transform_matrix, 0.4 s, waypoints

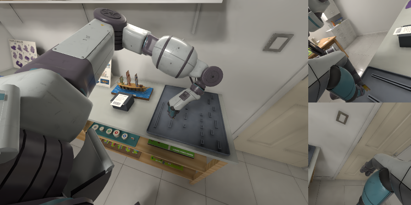R 648 -246 417, 0 0 -100, 100 0 0, 119, tips 21 -14 152, 30 130 154, 6 130 155. L 519 254 115, -5 10 -99, 99 -15 -6, 0, tips 21 -48 153, 25 -67 155, 9 -55 81. Base. Head 48 44. Camera 205 61 550, 49 53 -69, 74 -68 0
right matrix: -0.001 1.000 0.002 0.648 1.000 0.001 0.004 -0.246 0.004 0.002 -1.000 0.417; gripper: 0.119; thumb: 0.021 -0.014 0.152; index: 0.030 0.130 0.154; middle: 0.006 0.130 0.155
left matrix: 0.151 0.987 -0.048 0.519 0.984 -0.145 0.103 0.254 0.094 -0.063 -0.994 0.115; gripper: 0.000; thumb: 0.021 -0.048 0.153; index: 0.025 -0.067 0.155; middle: 0.009 -0.055 0.081
base: 0.000 0.000 0.000
head: 0.829 0.767

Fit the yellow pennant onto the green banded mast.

right matrix: -0.001 1.000 0.001 0.648 1.000 0.001 0.003 -0.247 0.003 0.001 -1.000 0.417
left matrix: -0.303 0.948 -0.096 0.483 0.947 0.311 0.081 0.307 0.106 -0.067 -0.992 0.129; thumb: 0.022 -0.055 0.151; index: 0.026 -0.060 0.153
